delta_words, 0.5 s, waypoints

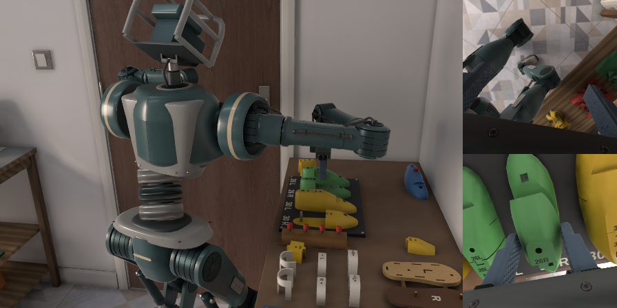R 281 623 1407, 0 100 1, -23 1 -97, 47. L -159 514 1513, 1 100 0, 97 -1 24, 110. Base. Camera 716, -1 36 93, 100 4 0

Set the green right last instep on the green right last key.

R right 1 down 6 near 3 ccw 1 close 13 B500500500
